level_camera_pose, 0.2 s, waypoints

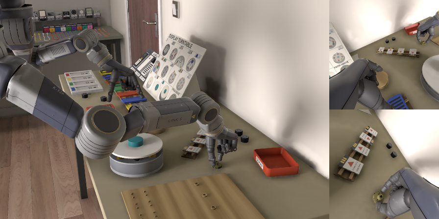R 146 571 1044, 0 100 0, 58 0 81, 13, tips 15 27 124, 16 66 126, 6 43 74, -10 40 66, -21 39 59. L -142 444 1269, 9 94 -33, -96 0 -26, 71, tips 15 12 123, 15 -103 125, 6 -44 75, -10 -41 66, -21 -40 59. Base. Camera 596, -1 36 93, 100 2 0
R537643511500600500558500581013t500500500i500500500m500500500r500500500l500500500 L464611567509594467404500474071t500500500i500500500m500500500r500500500l500500500 B500500500

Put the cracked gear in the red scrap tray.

R537644511500600500558500581005t501507498i501491497m500500498r500500498l500500498 Lt501499500i500498499r500500499
